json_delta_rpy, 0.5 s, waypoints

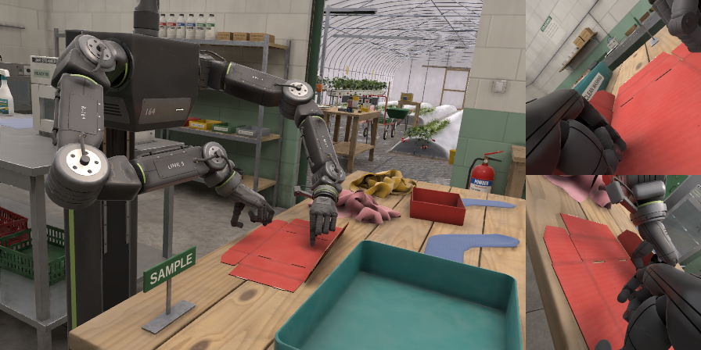R 419 -27 28, 9 6 -99, 82 56 11, 29, tips 13 10 91, 13 68 91, 5 37 63, -8 34 56, -18 33 50. L 563 8 16, 11 -39 -91, -25 88 -41, 0, tips 18 -37 68, 15 -40 104, 5 -36 62, -8 -34 56, -19 -32 50. Base. Camera 862 -899 394, -43 87 -23, 89 46 8

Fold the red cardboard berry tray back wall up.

{"right": {"position": {"x": -6.7, "y": 19.8, "z": -9.2}, "rotation": {"roll": 0.2, "pitch": -0.3, "yaw": -0.5}, "thumb": {"thumb_x": 0.0, "thumb_y": 0.5, "thumb_z": -0.6}, "index": {"index_x": -0.4, "index_y": 0.2, "index_z": -0.2}, "middle": {"middle_x": 0.0, "middle_y": 0.0, "middle_z": 0.1}, "ring": {"ring_x": 0.0, "ring_y": 0.1, "ring_z": -0.3}, "little": {"little_x": 0.1, "little_y": 0.0, "little_z": 0.1}}, "left": {"position": {"x": -0.6, "y": 0.2, "z": -14.0}, "rotation": {"roll": 0.0, "pitch": -0.1, "yaw": 0.1}, "thumb": {"thumb_x": 0.6, "thumb_y": 0.1, "thumb_z": -0.3}, "index": {"index_x": 0.1, "index_y": -0.2, "index_z": 0.7}, "middle": {"middle_x": 0.0, "middle_y": 0.0, "middle_z": -0.1}, "ring": {"ring_x": -0.1, "ring_y": 0.2, "ring_z": 0.6}, "little": {"little_x": 0.0, "little_y": 0.0, "little_z": -0.1}}}
